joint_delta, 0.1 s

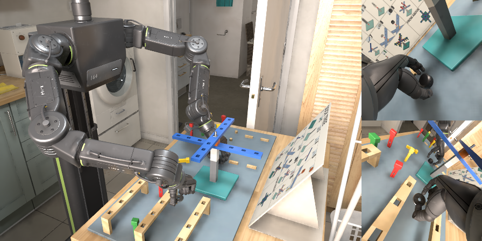R joints 50 39 -56 65 97 -71 -78, 549 -224 908, 0 0 -100, 4 100 0, 15, tips 14 19 91, 15 57 92, 5 38 55, -8 35 49, -18 34 44. L joints 80 26 -124 91 29 -45 96, 548 90 868, 1 0 -100, -99 16 -1, 47, tips 12 -9 104, 20 -69 106, 5 -69 105, -8 -34 55, -18 -33 50. Torso joints 833. Base. Camera 860 -811 1476, -41 80 -43, 89 45 -2

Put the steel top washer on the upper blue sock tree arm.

R510574523569518494576485t500512496i501488495m500500500r499501499l500501500 L501500500501500499500499t500499500i500500499r500500499l500500500 B500500500
